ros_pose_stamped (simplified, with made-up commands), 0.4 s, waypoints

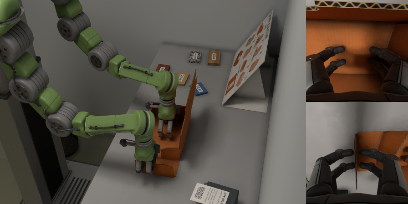R 508 -189 48, -1 13 -99, -6 99 13, 11, tips 18 -14 131, 18 13 131, -18 13 131, -18 -12 131. L 520 53 6, 1 0 -100, -6 100 0, 55, tips 19 35 135, 18 -36 135, -18 -36 136, -18 36 136. Base. Camera 876 -1179 1253, -24 72 -65, 96 28 -4
right_pose: {position: {x: 0.5082, y: -0.1885, z: 0.0481}, orientation: {x: 0.029, y: -0.997, z: -0.067, w: 0.001}}
right_gripper: {position: 0.0105}
right_thumb: {thumb_x: 0.0184, thumb_y: -0.0140, thumb_z: 0.1310}
right_index: {index_x: 0.0184, index_y: 0.0125, index_z: 0.1306}
right_middle: {middle_x: -0.0184, middle_y: 0.0126, middle_z: 0.1306}
right_ring: {ring_x: -0.0184, ring_y: -0.0121, ring_z: 0.1306}
left_pose: {position: {x: 0.5198, y: 0.0532, z: 0.0063}, orientation: {x: -0.029, y: 1.000, z: -0.001, w: 0.004}}
left_gripper: {position: 0.0549}
left_thumb: {thumb_x: 0.0185, thumb_y: 0.0352, thumb_z: 0.1352}
left_index: {index_x: 0.0184, index_y: -0.0357, index_z: 0.1355}
left_middle: {middle_x: -0.0184, middle_y: -0.0360, middle_z: 0.1356}
left_ring: {ring_x: -0.0184, ring_y: 0.0361, ring_z: 0.1355}
base: {forward: 0.0000, left: 0.0000, turn_left: 0.000}

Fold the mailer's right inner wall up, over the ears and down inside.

right_pose: {position: {x: 0.5095, y: -0.1886, z: 0.0470}, orientation: {x: 0.029, y: -0.997, z: -0.067, w: 0.002}}
right_gripper: {position: 0.0000}
right_thumb: {thumb_x: 0.0184, thumb_y: -0.0077, thumb_z: 0.1311}
right_index: {index_x: 0.0184, index_y: 0.0047, index_z: 0.1307}
right_middle: {middle_x: -0.0184, middle_y: 0.0047, middle_z: 0.1307}
right_ring: {ring_x: -0.0184, ring_y: -0.0046, ring_z: 0.1308}
left_pose: {position: {x: 0.5175, y: 0.0531, z: -0.0078}, orientation: {x: -0.031, y: 1.000, z: -0.004, w: 0.003}}
left_gripper: {position: 0.0586}
left_thumb: {thumb_x: 0.0185, thumb_y: 0.0352, thumb_z: 0.1372}
left_index: {index_x: 0.0184, index_y: -0.0390, index_z: 0.1383}
left_middle: {middle_x: -0.0184, middle_y: -0.0350, middle_z: 0.1358}
left_ring: {ring_x: -0.0184, ring_y: 0.0341, ring_z: 0.1365}
